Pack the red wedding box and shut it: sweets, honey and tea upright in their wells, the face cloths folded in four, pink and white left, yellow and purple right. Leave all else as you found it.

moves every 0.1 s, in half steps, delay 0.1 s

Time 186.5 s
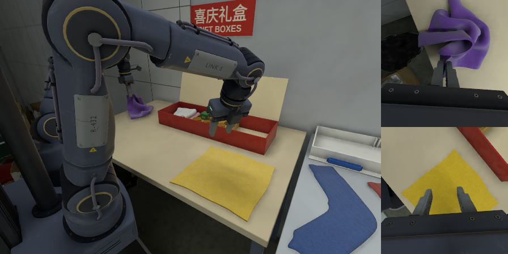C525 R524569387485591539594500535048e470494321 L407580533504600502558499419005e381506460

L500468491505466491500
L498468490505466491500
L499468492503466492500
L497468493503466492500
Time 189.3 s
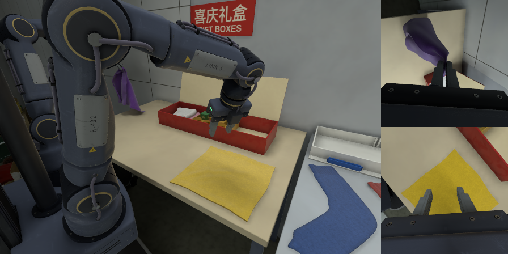C525 R524569386485591539594500535048e470494321 L406536523543584533556447564005e354492430

L497478493483478481500
L499478492481478482500
L498478490480478480500
L499478492480478480500
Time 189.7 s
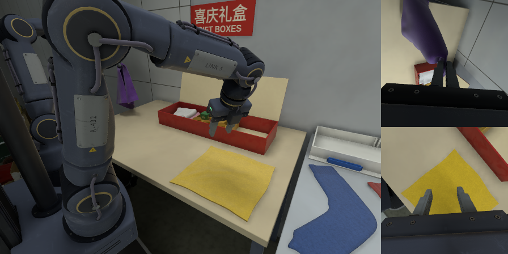C525 R524569387485591539594500535048e470494321 L406532522548583529539450577005e354492430

L497478493480480480500
L499478492481480482500
L499478492481478482500
L498478490481478482500
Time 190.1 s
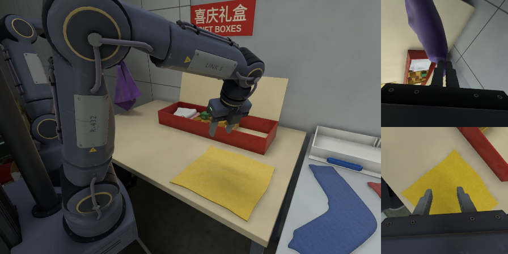C525 R524569387485591539594500535048e470494321 L406527520556579526517459590005e354492430

L497476493480478480500
L497476493480478480500
L497478493480478480500
L497480493481480482500
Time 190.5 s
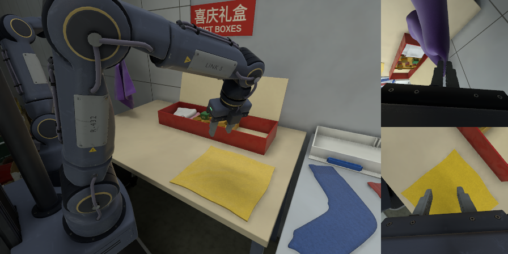C525 R524569387485591539594500535048e470494321 L405523519563574524496472596005e352493429

L498480495482482484500
L499484494488486488500
L500490496491490491500
L498494496
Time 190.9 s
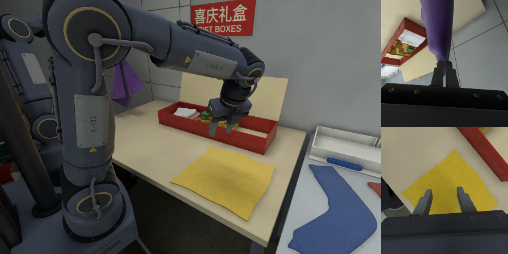C525 R524569387485591539594500535048e470494321 L405520518567570524483483597005e351493428

hold
hold
hold
hold
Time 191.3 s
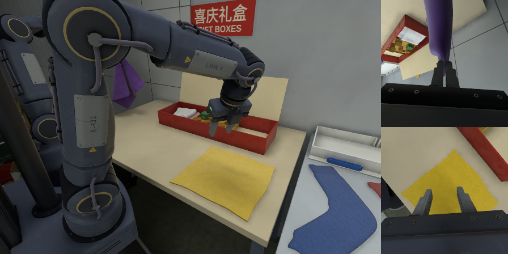C525 R524569387485591539594500535048e470494321 L405520518568570524483483597005e351493428

hold
hold
hold
hold
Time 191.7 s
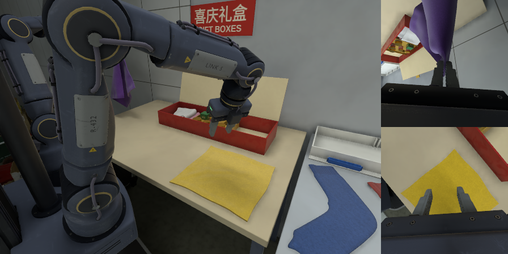C525 R524569387485591539594500535048e470494321 L405520518568570524483483597005e351493428

hold
hold
hold
hold
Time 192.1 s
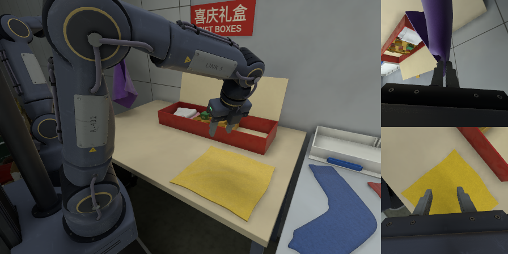C525 R524569387485591539594500535048e470494321 L405520518568570524483483597005e351493428

hold
hold
hold
hold
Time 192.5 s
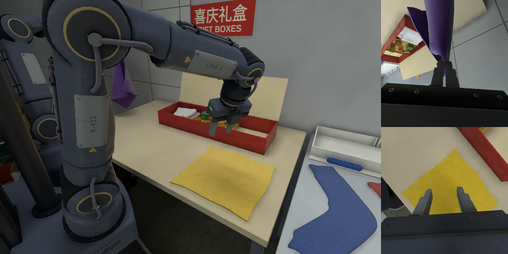C525 R524569387485591539594500535048e470494321 L405520518568570524483483597005e351493428

hold
hold
hold
hold
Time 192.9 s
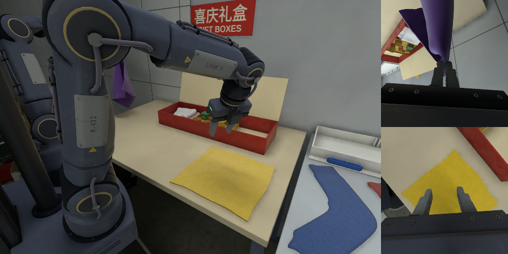C525 R524569387485591539594500535048e470494321 L405520518568570524483483597005e351493428

hold
hold
hold
hold
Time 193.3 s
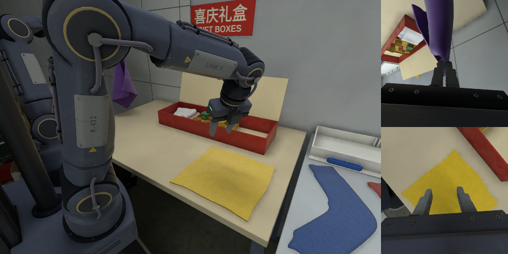C525 R524569387485591539594500535048e470494321 L405520518568570524483483597005e351493428

hold
hold
hold
hold
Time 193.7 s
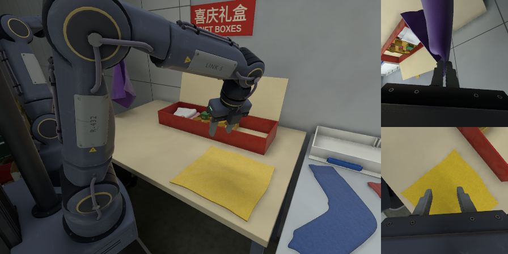C525 R524569387485591539594500535048e470494321 L405520518568570524483483597005e351493428

hold
hold
hold
hold
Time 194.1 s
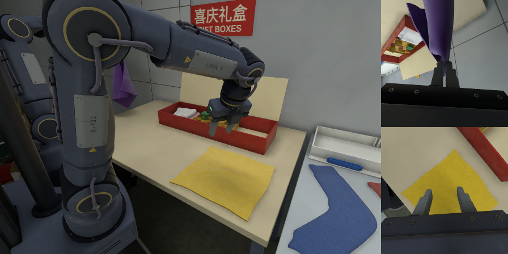C525 R524569387485591539594500535048e470494321 L405520518568570524483483597005e351493428

hold
hold
hold
hold
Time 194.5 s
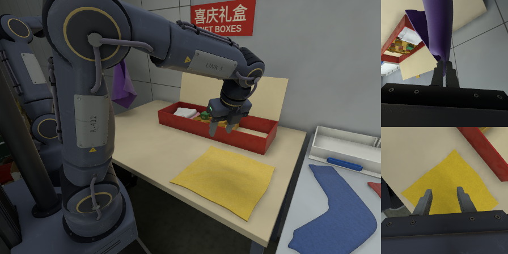C525 R524569387485591539594500535048e470494321 L405520518568570524483483597005e351493428

hold
hold
hold
hold
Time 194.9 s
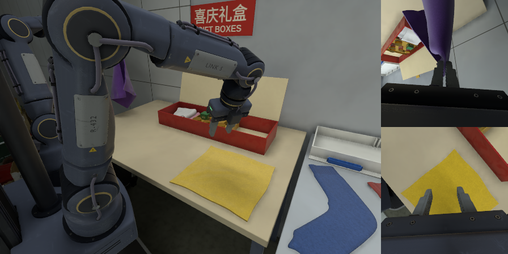C525 R524569387485591539594500535048e470494321 L405520518568570524483483597005e351493428

hold
hold
hold
hold
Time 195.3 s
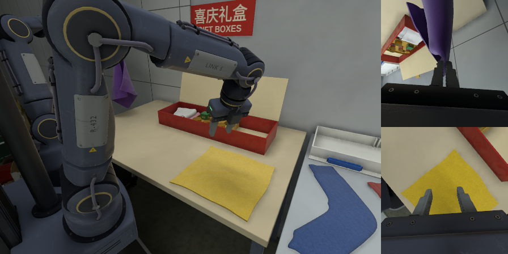C525 R524569387485591539594500535048e470494321 L405520518568570524483483597005e351493428

hold
hold
hold
hold
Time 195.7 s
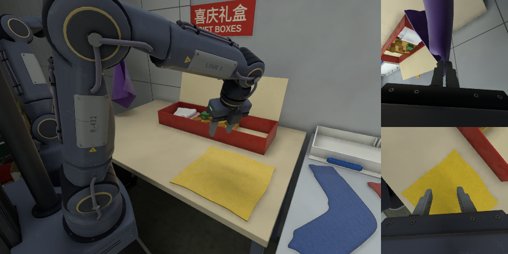C525 R524569387485591539594500535048e470494321 L405520518568570524483483597005e351493428

hold
hold
hold
hold
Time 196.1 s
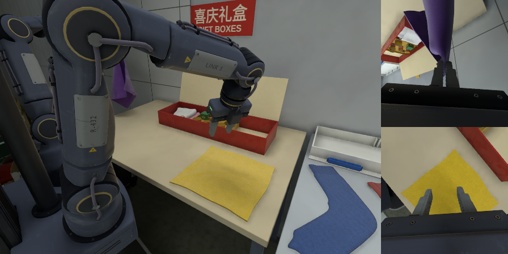C525 R524569387485591539594500535048e470494321 L405520518568570524483483597005e351493428

hold
hold
hold
hold
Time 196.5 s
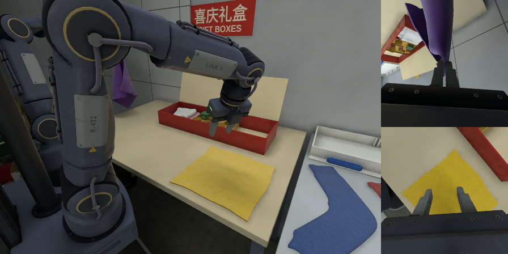C525 R524569387485591539594500535048e470494321 L405520518568570524483483597005e351493428

hold
hold
hold
hold
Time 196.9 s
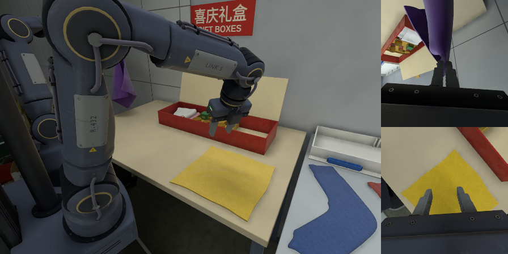C525 R524569387485591539594500535048e470494321 L405520518568570524483483597005e351493428

hold
hold
hold
hold
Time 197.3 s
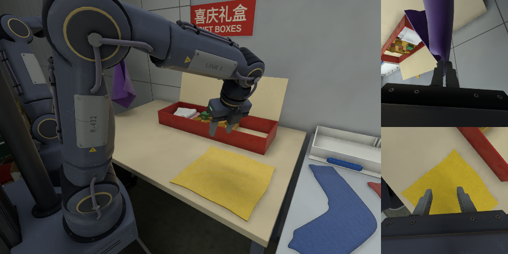C525 R524569387485591539594500535048e470494321 L405520518568570524483483597005e351493428

hold
hold
hold
hold
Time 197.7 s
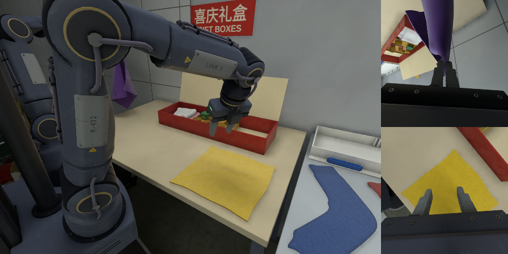C525 R524569387485591539594500535048e470494321 L405520518568570524483483597005e351493428

hold
hold
hold
hold
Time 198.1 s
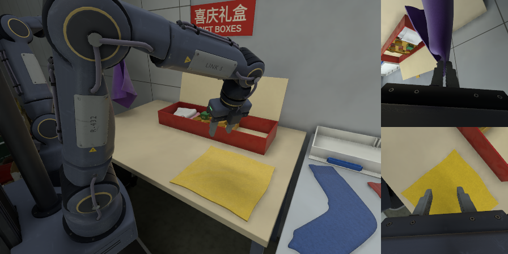C525 R524569387485591539594500535048e470494321 L405520518568570524483483597005e351493428

hold
hold
hold
hold
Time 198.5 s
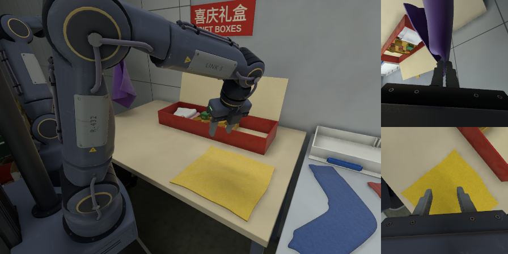C525 R524569387485591539594500535048e470494321 L405520518568570524483483597005e351493428

hold
hold
hold
hold
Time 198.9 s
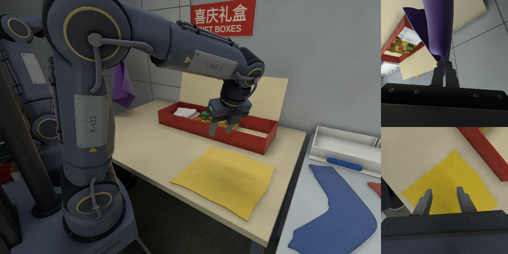C525 R524569387485591539594500535048e470494321 L405520518568570524483483597005e351493428

hold
hold
hold
hold
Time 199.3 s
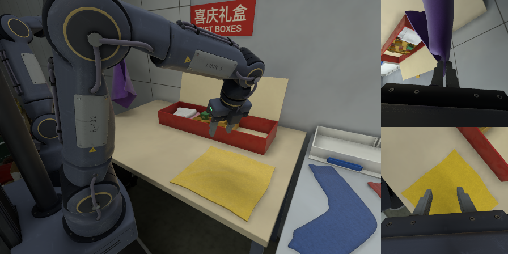C525 R524569387485591539594500535048e470494321 L405520518568570524483483597005e351493428

hold
hold
hold
hold
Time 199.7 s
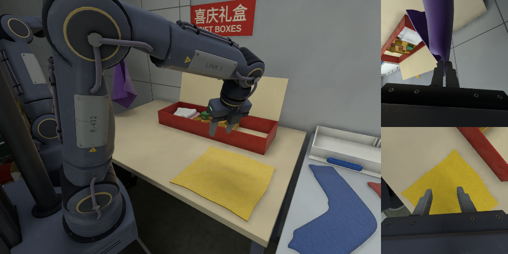C525 R524569387485591539594500535048e470494321 L405520518568570524483483597005e351493428

hold
hold
hold
hold
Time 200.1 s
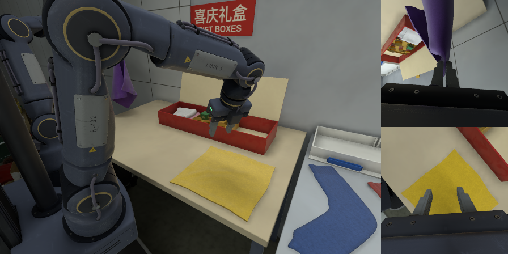C525 R524569387485591539594500535048e470494321 L405520518568570524483483597005e351493428

hold
hold
hold
hold
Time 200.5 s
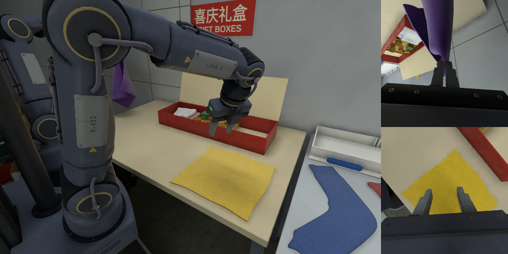C525 R524569387485591539594500535048e470494321 L405520518568570524483483597005e351493428

hold
hold
hold
hold
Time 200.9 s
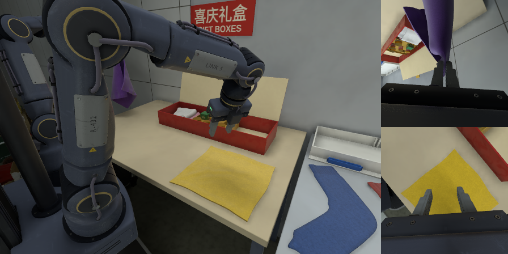C525 R524569387485591539594500535048e470494321 L405520518568570524483483597005e351493428

hold
hold
hold
hold
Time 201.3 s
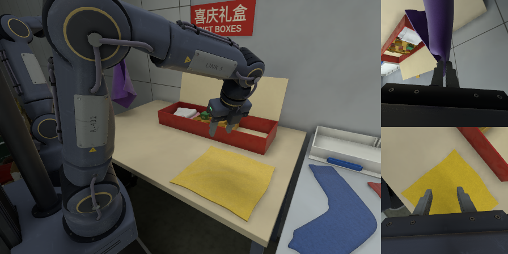C525 R524569387485591539594500535048e470494321 L405520518568570524483483597005e351493428

hold
hold
L500500491500496500500
L501504482503494501500
L501510473505492502500
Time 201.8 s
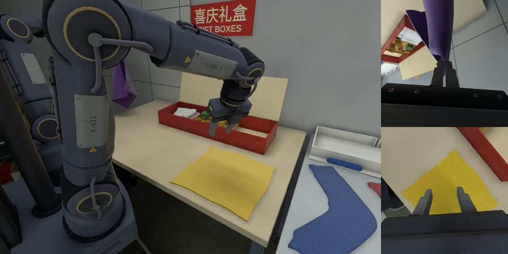C525 R524569387485591539594500535048e470494321 L405520517567570525482483597005e349493426

L501516464505488502500
L501520458507486501500e435518459
L502520455507486501500e438522460
L503520454508486503500
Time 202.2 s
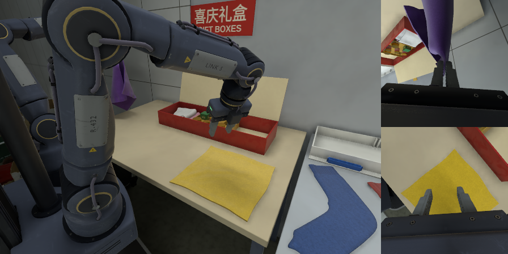C525 R524569386485591539594500535048e470494321 L406523511564569533475479594005e339495420

L503520453508484503500
L501520453508486503500
L501522453508486503500
L503524457507490501500
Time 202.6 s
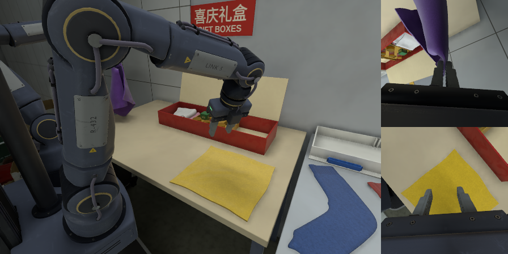C525 R524569386485591539594500535048e470494321 L407528501559568544465473590005e330499411

L503526457507492501500
L501530458507498501500
L499532459506502504500
L498534461506504504500
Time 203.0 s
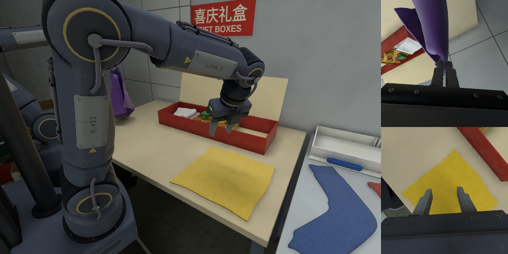C525 R524569386485591539594500535048e470494321 L408535491555566551461466586005e325503401

L498536461505504502500
L499536459505504502500
L500534461506504504500
L500536461508504503500
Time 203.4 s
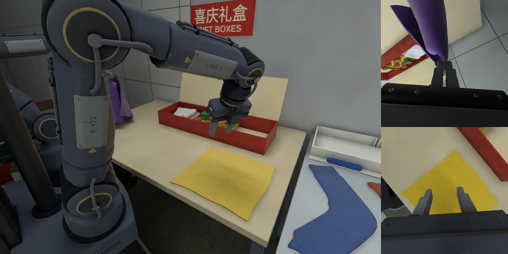C525 R524569386485591539594500535048e470494321 L408543482555565552464462585005e321506394

L500536461507504501500e482520475
L500536461505504502500
L500536461506504504500
L499534463506504504500
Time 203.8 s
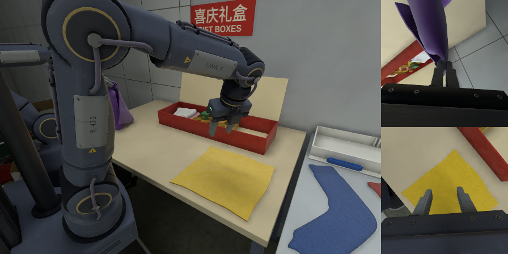C525 R524569386485591539594500535048e470494321 L408551474555564554467457584005e318510388

L498530466505504502500
L499524474505504502500
L501516482
L500506491
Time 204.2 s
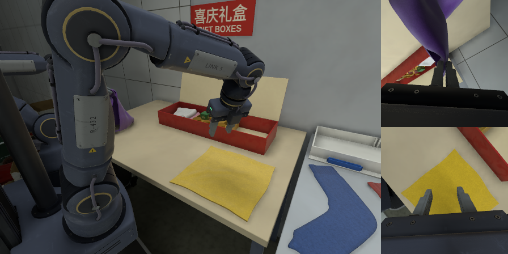C525 R524569386485591539594500535048e470494321 L408557467555563555470453583005e317513383

hold
hold
hold
hold
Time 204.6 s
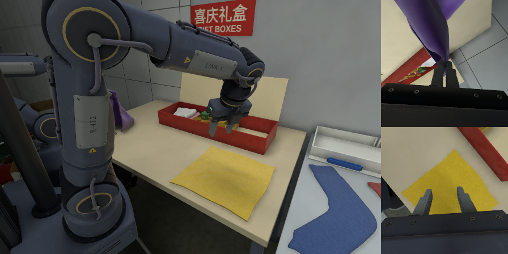C525 R524569386485591539594500535048e470494321 L408557467555563555471453583005e317513383

L498500501
hold
hold
hold
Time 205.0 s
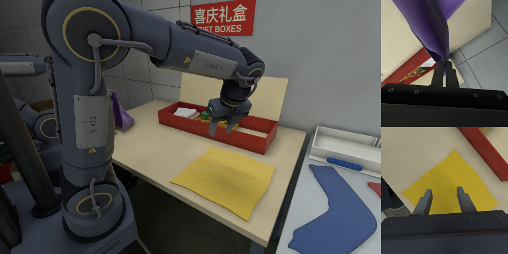C525 R524569386485591539594500535048e470494321 L408557467555563555471453583005e317513383

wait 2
R486500508502502499500
R470502520503502501497
R448502535505504502500
R428504546508506503500
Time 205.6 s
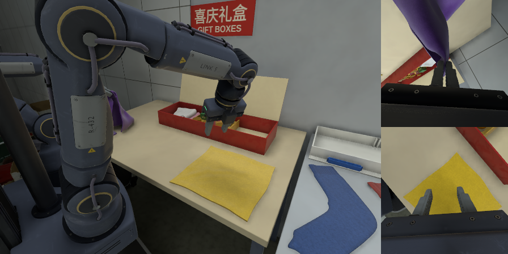C525 R518569391486590542594500533045e468493319 L408557467555563555471453583005e317513383

R417506553511506504500
R412506558512506503497
R412506558512506503500
R409506557511506504500
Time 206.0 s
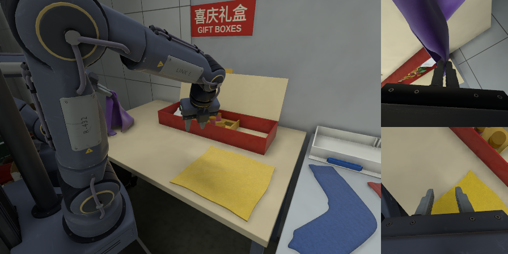C525 R499571402486586549596499529042e463493316 L408557467555563555470453583005e317513383

R410506558511506504500
R410506558512506503496
R414506557512506503500 L500500500
R412506558511506504500
